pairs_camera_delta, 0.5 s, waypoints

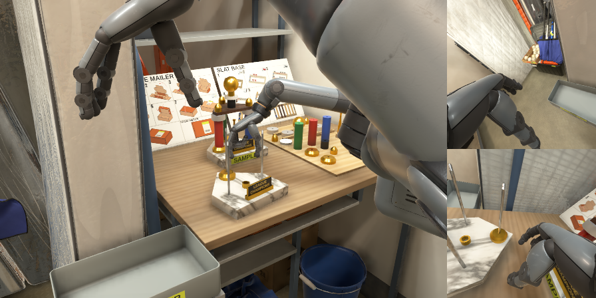R 66 14 1109, 5 100 5, -100 5 7, 43, tips 17 6 124, 27 87 125, 6 44 75, -13 40 66. L -95 -60 421, 3 92 39, 100 -5 4, 96, tips 17 13 122, 29 -106 123, 6 -107 125, -18 -107 121. Base. Camera 509, -3 -93 -38

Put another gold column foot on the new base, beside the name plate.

R: position x=+126 y=-18 z=+57 rotation rx=+0.1 ry=+10.2 rz=+4.6 grip=+1 thumb thumb_x=+0 thumb_y=-1 thumb_z=+0 index index_x=+0 index_y=+0 index_z=+0 middle middle_x=+0 middle_y=+0 middle_z=+0 ring ring_x=+0 ring_y=+0 ring_z=-1 | L: position x=-1 y=+0 z=-1
